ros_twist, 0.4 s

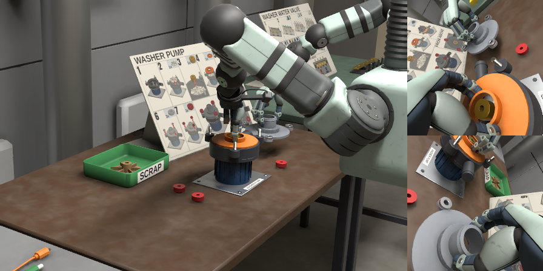R 455 -228 97, -1 1 -100, 47 88 0, 37, tips 13 14 104, 20 64 105, 5 64 105, -8 36 47. L 428 8 121, -2 0 -100, -47 88 0, 49, tips 12 -7 105, 20 -68 106, 5 -69 105, -9 -36 47. Base. Camera -331 1405 643, 49 -81 -32, -85 -53 3

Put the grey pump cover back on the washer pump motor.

right_twist: {linear: {x: -0.014, y: 0.134, z: 0.171}, angular: {x: 0.00, y: 0.00, z: 0.00}}
right_gripper: {position: 0.022}
right_thumb: {thumb_x: 0.000, thumb_y: 0.012, thumb_z: -0.003}
right_index: {index_x: 0.000, index_y: -0.006, index_z: -0.002}
right_middle: {middle_x: 0.000, middle_y: -0.006, middle_z: -0.002}
right_ring: {ring_x: 0.000, ring_y: 0.000, ring_z: 0.000}
left_twist: {linear: {x: 0.002, y: 0.005, z: 0.044}, angular: {x: 0.00, y: 0.00, z: 0.00}}
left_gripper: {position: 0.048}
left_thumb: {thumb_x: 0.000, thumb_y: 0.001, thumb_z: 0.000}
left_index: {index_x: -0.002, index_y: -0.002, index_z: 0.000}
left_middle: {middle_x: 0.000, middle_y: 0.004, middle_z: 0.003}
left_ring: {ring_x: 0.001, ring_y: 0.004, ring_z: 0.022}
cmd_vel: {linear: {x: 0.000, y: 0.000}, angular: {z: 0.000}}
